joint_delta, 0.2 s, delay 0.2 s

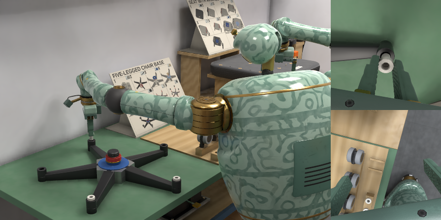R joints 156 62 -113 115 149 -124 132, 477 -330 273, 18 -14 -97, -64 -77 0, 110. L joints 108 40 -94 43 127 -107 -66, 670 436 80, 0 0 -100, 97 -23 1, 22. Torso joints 174. Base. Camera -994 944 758, 84 -43 -32, -45 -89 0

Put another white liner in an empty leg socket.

L484499503502487520493478 B500500500
